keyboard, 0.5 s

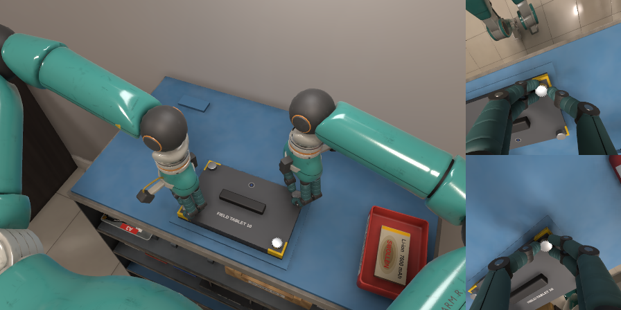R 108 646 401, -1 100 -1, 48 0 -88, 11, tips 0 -13 145, 12 15 147, -12 15 147. L -119 647 376, 1 100 1, -67 0 74, 11, tips 0 14 146, 12 -15 147, -12 -14 147. Base. Camera 700, -3 79 61, 100 4 0

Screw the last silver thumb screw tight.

R> d3 s1 e57 l1 x11 thumb 0 4 -2 index 0 -2 -1 middle 0 -5 -2 L> d2 w1 e57 x11 thumb 0 -5 -3 index 0 6 -2 middle 0 6 -2
